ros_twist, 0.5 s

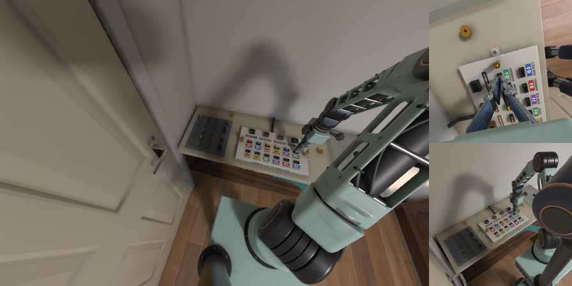R 470 -159 62, 0 0 -100, -100 -2 0, 3. Base. Camera -13 155 702, 52 15 -84, 28 -96 0

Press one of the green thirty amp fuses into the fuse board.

twist: {linear: {x: 0.000, y: 0.000, z: -0.029}, angular: {x: 0.00, y: 0.00, z: 0.00}}
gripper: {position: 0.000}
cmd_vel: {linear: {x: 0.000, y: 0.000}, angular: {z: 0.000}}
